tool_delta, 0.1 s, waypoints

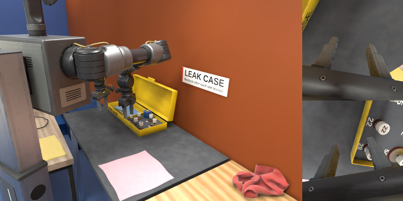R -129 509 1161, 5 100 7, 51 -8 86, 50. L -303 507 1273, 5 100 8, -52 9 -85, 50. Base. Camera 1427, 0 34 94, 100 -1 0

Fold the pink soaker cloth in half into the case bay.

R435471503508502462500 L581601498492498461500 B500500500
